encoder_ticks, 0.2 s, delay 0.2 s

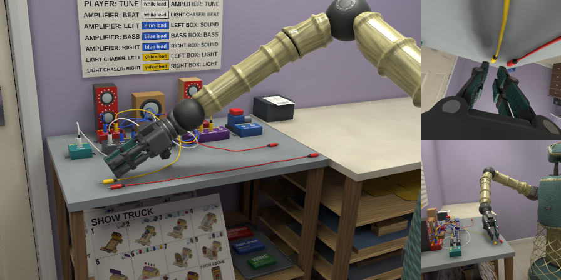R joints 122 28 37 95 50 -15 62, 897 -6 51, 43 77 -48, -87 49 0, 20. Torso joints 525. Base. Camera 131 739 503, 51 -79 -34, -83 -55 3
3437,2362,2471,3131,2616,1875,2757,20,525,0,0,2048

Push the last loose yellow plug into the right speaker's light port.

3410,2361,2487,3119,2618,1884,2742,20,525,0,0,2048
